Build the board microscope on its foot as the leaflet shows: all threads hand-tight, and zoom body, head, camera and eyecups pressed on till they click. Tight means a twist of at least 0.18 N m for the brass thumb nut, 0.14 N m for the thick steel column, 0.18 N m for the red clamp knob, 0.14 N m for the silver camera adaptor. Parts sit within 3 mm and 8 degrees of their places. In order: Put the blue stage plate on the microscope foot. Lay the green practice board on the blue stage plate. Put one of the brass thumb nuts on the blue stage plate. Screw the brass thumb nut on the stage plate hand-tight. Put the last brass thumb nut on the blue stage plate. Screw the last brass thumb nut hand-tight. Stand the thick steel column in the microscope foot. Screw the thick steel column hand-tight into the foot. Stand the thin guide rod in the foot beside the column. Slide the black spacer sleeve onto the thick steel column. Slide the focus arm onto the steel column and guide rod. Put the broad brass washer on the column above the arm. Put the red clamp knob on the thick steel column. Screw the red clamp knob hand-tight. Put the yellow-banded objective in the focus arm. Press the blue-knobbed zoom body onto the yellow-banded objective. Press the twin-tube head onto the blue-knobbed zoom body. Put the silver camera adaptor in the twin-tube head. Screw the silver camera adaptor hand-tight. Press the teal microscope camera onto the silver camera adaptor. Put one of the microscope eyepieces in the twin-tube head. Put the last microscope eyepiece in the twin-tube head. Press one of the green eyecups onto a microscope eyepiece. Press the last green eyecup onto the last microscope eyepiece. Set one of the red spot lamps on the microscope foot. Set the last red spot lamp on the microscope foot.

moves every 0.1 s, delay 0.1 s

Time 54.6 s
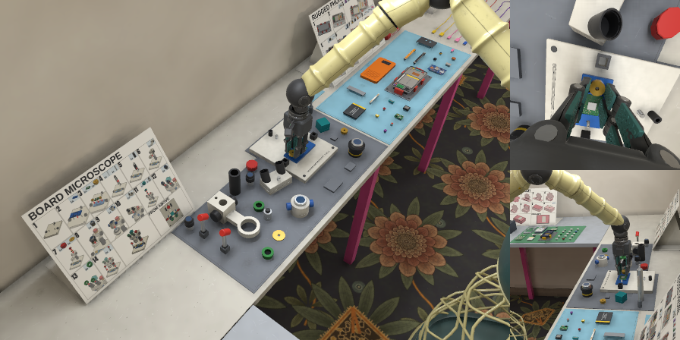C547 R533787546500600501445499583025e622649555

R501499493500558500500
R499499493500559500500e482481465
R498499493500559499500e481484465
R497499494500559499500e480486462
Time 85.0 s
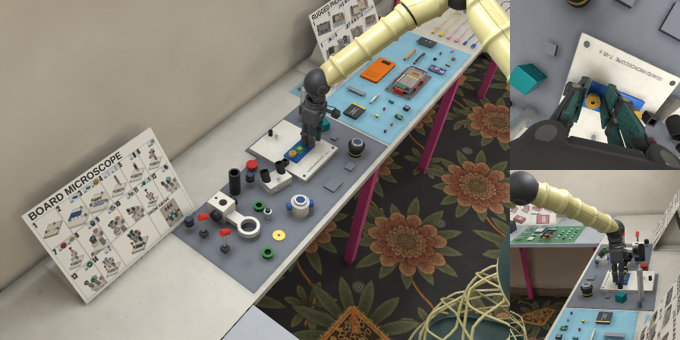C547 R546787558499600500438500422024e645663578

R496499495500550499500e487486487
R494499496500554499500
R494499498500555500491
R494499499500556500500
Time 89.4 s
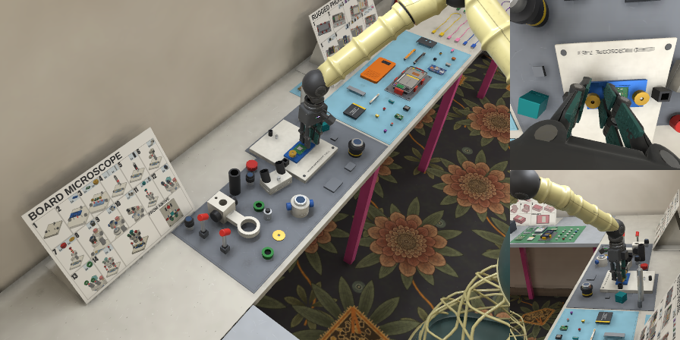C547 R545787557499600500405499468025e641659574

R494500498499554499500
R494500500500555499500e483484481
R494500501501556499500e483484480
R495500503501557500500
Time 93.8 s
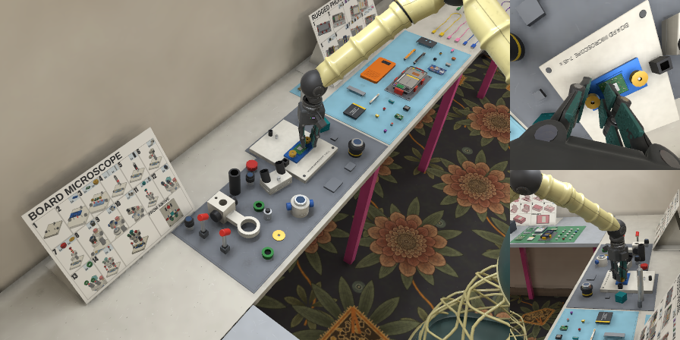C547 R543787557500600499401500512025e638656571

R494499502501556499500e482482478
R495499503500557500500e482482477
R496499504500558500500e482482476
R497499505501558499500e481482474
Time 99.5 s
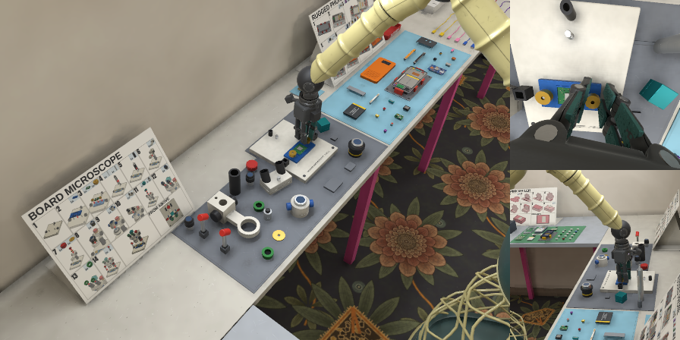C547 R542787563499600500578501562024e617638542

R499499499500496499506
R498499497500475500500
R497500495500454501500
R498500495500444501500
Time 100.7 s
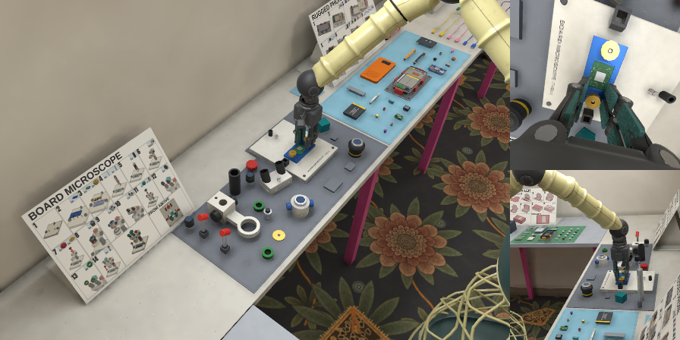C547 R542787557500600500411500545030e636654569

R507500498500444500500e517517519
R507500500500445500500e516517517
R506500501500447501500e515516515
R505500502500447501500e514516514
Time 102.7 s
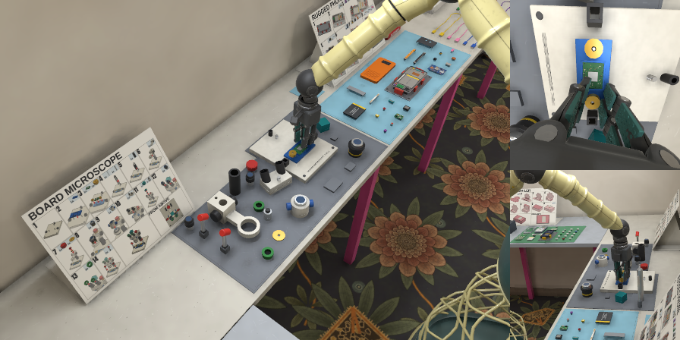C547 R540787559499600499461501592025e628648560

R500499506501558499500e481482471
R502499506501558499500e481483470
R503499506501558499500
R504499505501554499500
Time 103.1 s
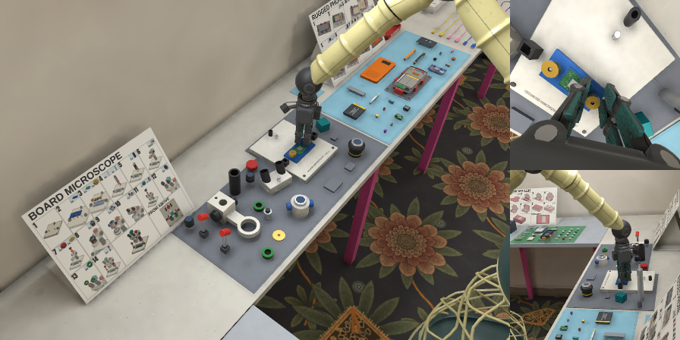C547 R541787562499600499546502589025e621641548

R503499502501534499500
hold
hold
hold
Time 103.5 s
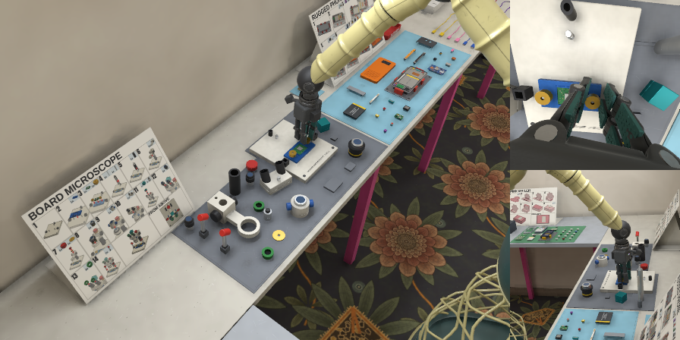C547 R541787563499600500578501563025e618639543

R500499499500500499515
R500499499500496499505
R498499497500476500500
R497499495500454500500e515510524
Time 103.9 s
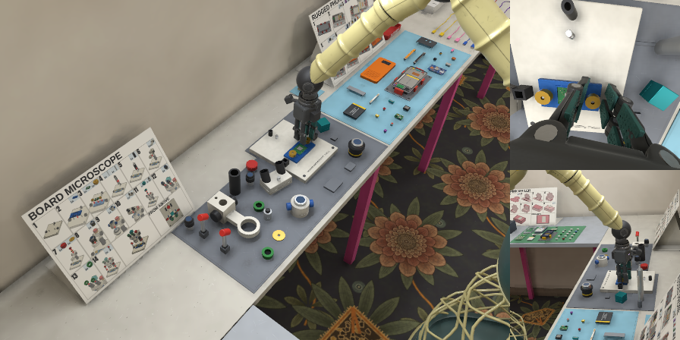C547 R541787562500600500573501568032e619639545

R498500495500444500500e518514529
R498500494500442501500e519515529
R499499493500442501500e519516528
R501499492500442501500e518516526
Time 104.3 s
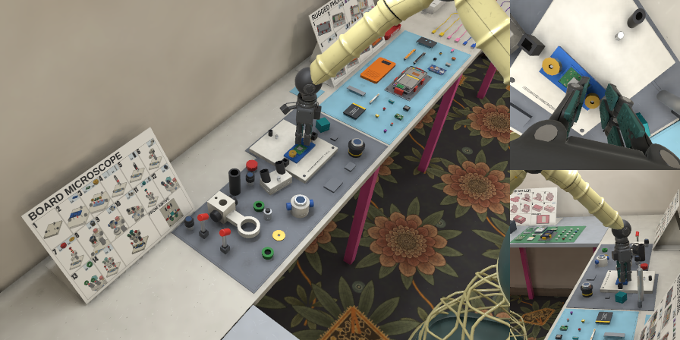C547 R540787560500600500499500600030e627646557

R503500493500442500500e518517525
R505500494500442500500e517518524
R505500495500442501500e519518524
R506499496500443501500e518517522
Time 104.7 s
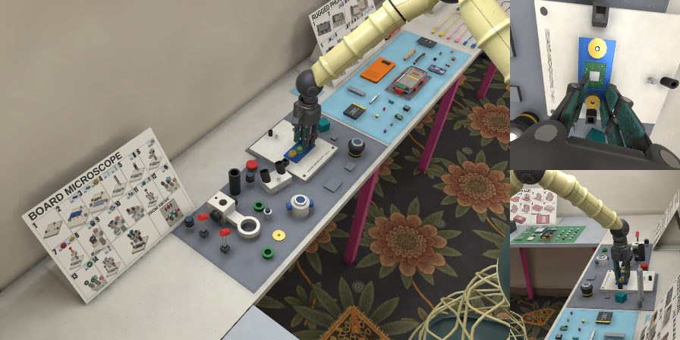C547 R542787558500600500422500562030e634653567

R507499497500443500500e517517520
R506500498500444500500e517517518
R506501500500446501500e516517517
R506500502500447501500e516516516
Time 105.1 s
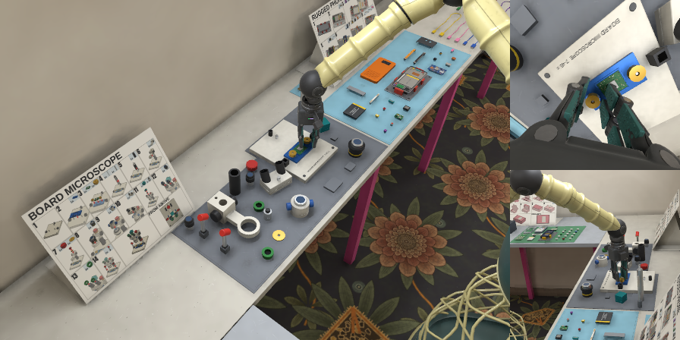C547 R544787557500600500402500483030e642661575

R506499502500447500500e514515514
R505500503500447500500e512516512
R503500503500459500500e510512509
R502500501500480500500
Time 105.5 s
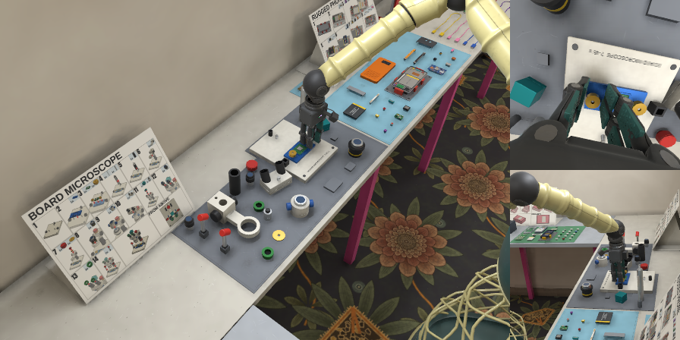C547 R547787558500600500442500418030e647667581

R500499498500506500488
R497499496500532500500
R495499495500548500500e488487489
R494499496500553500500e487486488
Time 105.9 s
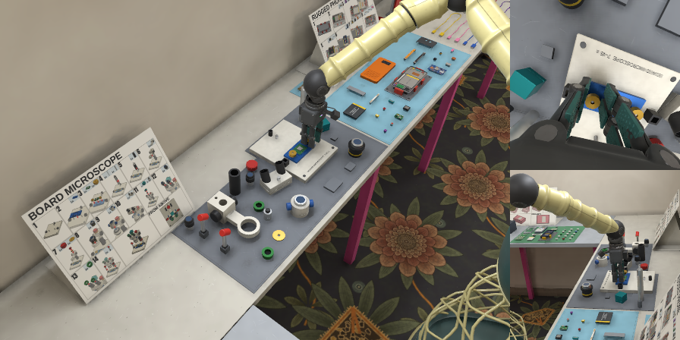C547 R546787557500600500426500432025e644664578

R494499498500554500500e486485486
R494499499500555500500e485484484
R493499500500556499490e484484483
R494499502500557499500e483482481
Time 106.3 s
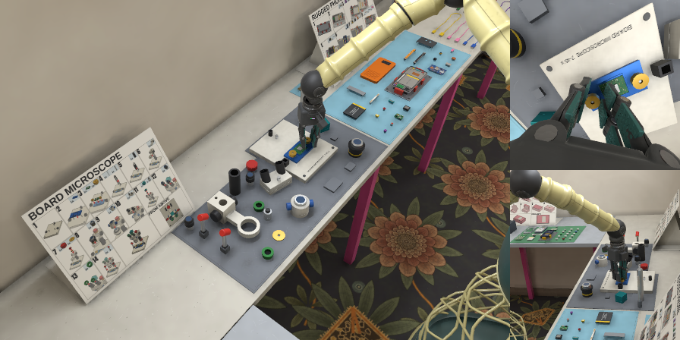C547 R544787557499600499400499508025e638657572

R494500503501558500500e482481479
R495500504501558499500
R496500505501558499500
R497500506501558499500
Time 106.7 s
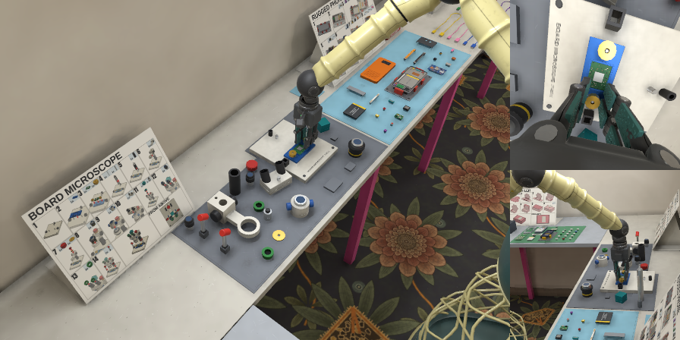C547 R541787558500600499442501581025e630650563

R499500507501558499500e483483475
R500499507501558499500e483484474
R502499507501558499500e482483471
R503499506501558499500e480484469
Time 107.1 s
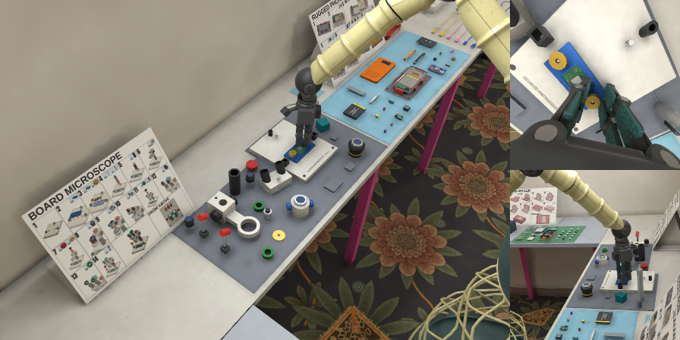C547 R540787561499600499526502597025e624643552

R504499505501554499500e481486469
R503499502501533499500e486491478
R501499500502511499500
hold
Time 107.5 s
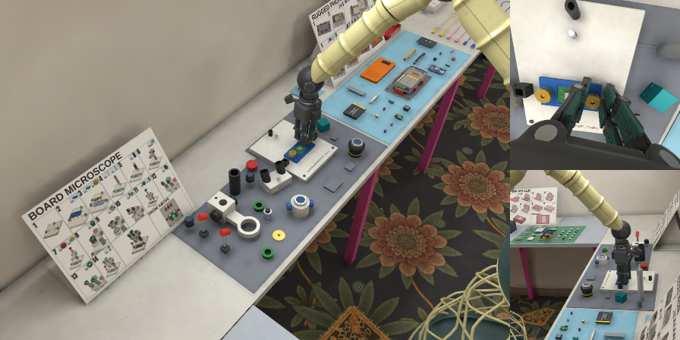C547 R542787563498600499578502563025e618639544

R500499500500500499500
hold
hold
R500499499501500500515
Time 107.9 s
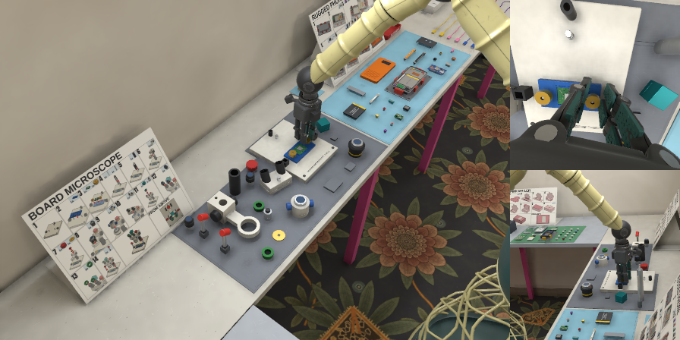C547 R541787563499600499578501563025e618639544

R499499499500496500505
R498499497500476500500
R498500496500454500500e515511525
R498500494500443500500e518515530
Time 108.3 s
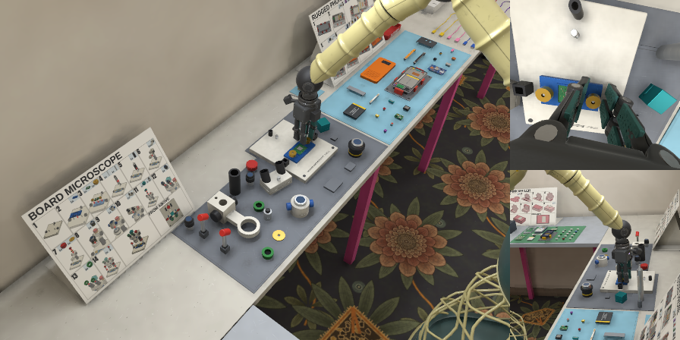C547 R541787562500600500560501580030e621641549

R498500493500442500500e518516529
R499500492500442501500e518517527
R501500493500442501500e518517526
R503500493500441501500e518517525
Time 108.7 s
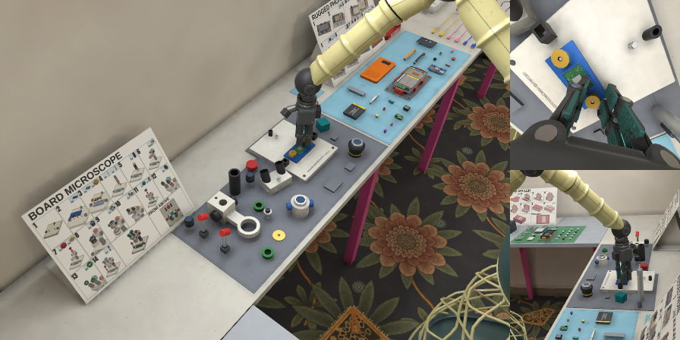C547 R540787559500600500477500597030e629648561

R504500494500441501500e518517524
R505500495500443500500e518518522
R506499496500445500500e517518520
R507499497500445500500e517517519
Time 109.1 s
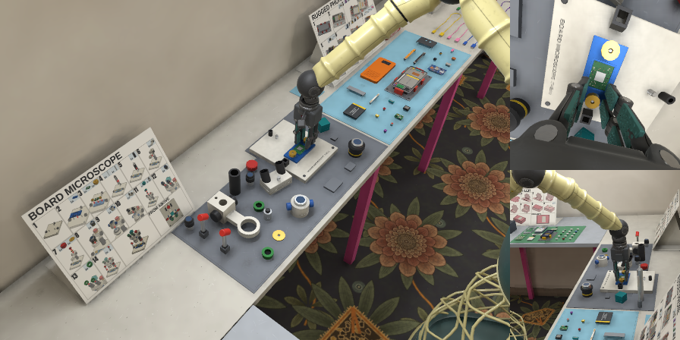C547 R542787557500600500411500545030e637656570

R507500498500444501500e516517518
R506500500500445501500e516516517
R506500501500446500500e515516515
R505499502500448500500e514515513
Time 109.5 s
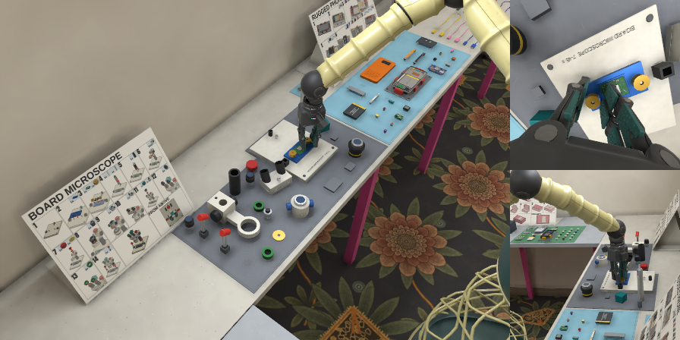C547 R545787557499600500407499464030e643663577

R505500503500449500500e513515512
R504500503500457500484
R502500501500476500500
hold
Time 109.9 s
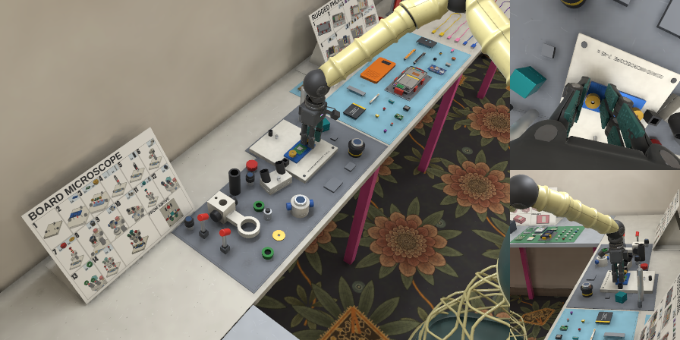C547 R547787558500600500450500413024e647668581

hold
hold
hold
R499499498500520500500
R497499496500539500500e492490493
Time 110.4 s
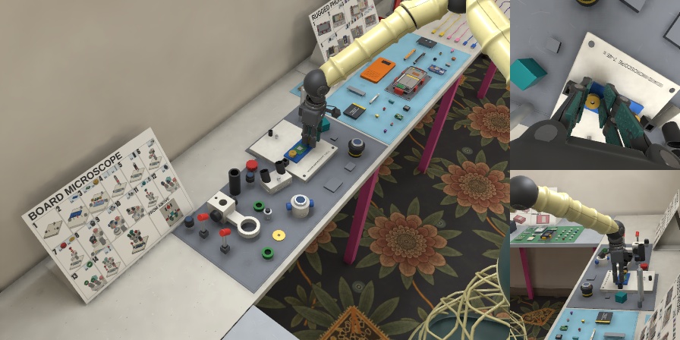C547 R547787558500600500449500414024e647667580

R495499496500547500500e490489491
R495499497500547500500e489487489
R495499498500547500500e487486487
R495499499501544500500e488487488
